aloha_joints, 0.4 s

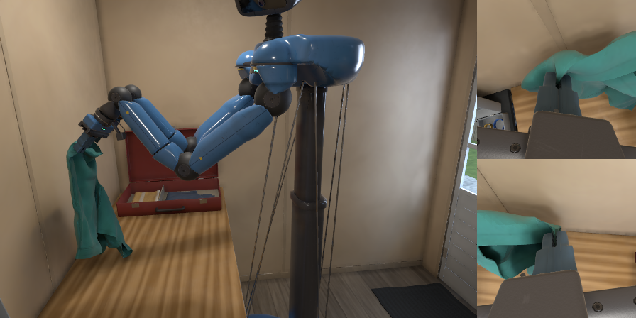R joints -14 45 99 -10 -101 -7, 717 -94 543, 69 0 -73, 19 -96 18, 2. L joints -16 45 97 -11 -101 -20, 719 74 543, 68 0 -73, -37 -86 -34, 4. Torso joints 840. Base. Camera 297 1166 785, -11 -96 -27, -99 12 -2
[-0.282, 0.793, 1.700, -0.193, -1.757, -0.357, 0.05, -0.247, 0.777, 1.731, -0.173, -1.765, -0.120, 0.02, 0.840, 0.000, 0.000, 0.000]

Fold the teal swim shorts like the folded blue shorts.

[-0.300, 0.655, 1.801, -0.200, -1.757, -0.342, 0.00, -0.261, 0.644, 1.830, -0.177, -1.770, -0.104, 0.00, 0.840, 0.000, 0.000, 0.000]
